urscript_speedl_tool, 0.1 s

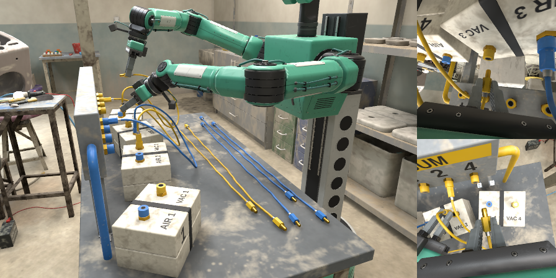R -308 197 1200, -32 94 -12, -34 1 94, 15. L -296 295 1071, -81 57 14, -17 0 -99, 15. Base. Camera 1270, 0 36 93, 100 1 0

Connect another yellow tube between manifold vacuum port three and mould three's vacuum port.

speedl(in_tool([0.000, 0.000, 0.000, 0.00, 0.00, 0.00]), a=5) # right
rq_move(254) # right
speedl(in_tool([0.032, -0.013, -0.007, 0.00, 0.00, 0.00]), a=5) # left
rq_move(255) # left
set_base([0.000, 0.000, 0.00])
